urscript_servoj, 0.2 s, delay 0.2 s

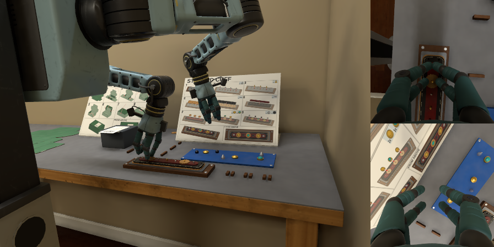R joints 97 46 -112 94 -100 77 21, 529 -269 120, 12 -21 -97, -87 -50 0, 26, tips 19 -21 131, 19 21 131, -19 21 131, -19 -21 131. L joints 72 -18 -104 74 -102 98 96, 305 -99 48, 0 34 -94, 100 0 0, 0, tips 19 7 130, 19 -7 131, -19 -14 131, -19 15 131. Torso joints 721. Base. Camera -368 -504 293, 91 35 -20, 35 -94 -6
servoj([1.6873, 0.7989, -1.9490, 1.6413, -1.7490, 1.3501, 0.3593]) # right
rq_move(195) # right
set_thumb([0.019, -0.021, 0.131]) # right
set_index([0.019, 0.021, 0.131]) # right
set_middle([-0.019, 0.021, 0.131]) # right
set_ring([-0.019, -0.021, 0.131]) # right
servoj([1.2646, -0.3213, -1.8171, 1.2989, -1.7842, 1.7045, 1.6836]) # left
rq_move(255) # left
set_thumb([0.019, 0.007, 0.130]) # left
set_index([0.019, -0.007, 0.131]) # left
set_middle([-0.019, -0.014, 0.131]) # left
set_ring([-0.019, 0.015, 0.131]) # left
set_torso([0.721])
set_base([0.000, 0.000, 0.0000])

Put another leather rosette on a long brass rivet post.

rq_move(194) # right
set_middle([-0.019, 0.021, 0.132]) # right
rq_move(197) # left
set_thumb([0.019, 0.022, 0.131]) # left
set_index([0.019, -0.021, 0.130]) # left
set_middle([-0.019, -0.020, 0.131]) # left
set_ring([-0.019, 0.021, 0.131]) # left
